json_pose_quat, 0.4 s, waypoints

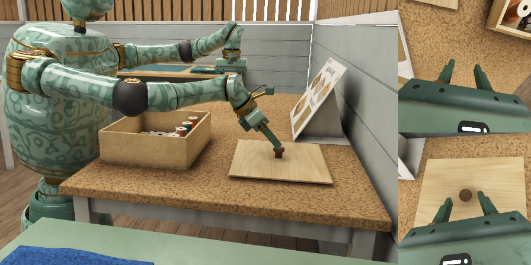R 759 -23 870, 62 20 -76, 32 -95 1, 60. L 582 249 962, 0 0 -100, -100 0 0, 46. Base. Camera 798 -1072 1202, -24 93 -29, 97 25 0
{"right": {"position": [0.759, -0.023, 0.870], "rotation": [0.053, -0.926, -0.153, -0.342], "gripper": 0.060}, "left": {"position": [0.582, 0.249, 0.962], "rotation": [0.002, -0.707, 0.707, 0.001], "gripper": 0.046}, "base": [0.000, 0.000, 0.000]}

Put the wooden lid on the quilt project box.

{"right": {"position": [0.780, -0.017, 0.835]}}
